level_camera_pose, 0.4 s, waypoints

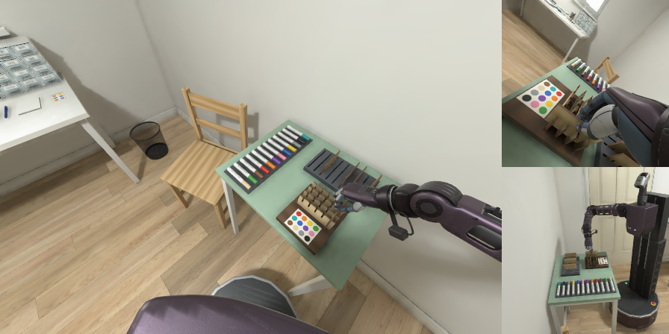R 257 476 222, -8 100 1, -67 -7 74, 0, tips 12 33 104, 20 45 105, 6 46 105, -9 36 47, -18 35 43. Base. Camera 569, 0 79 61, 100 0 0
R564619306492600501433493574000t500500500i500500500m500500500r500500500l500500500 B500500500

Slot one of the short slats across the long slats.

R564621306t501513495i498494497m499495498r500499500
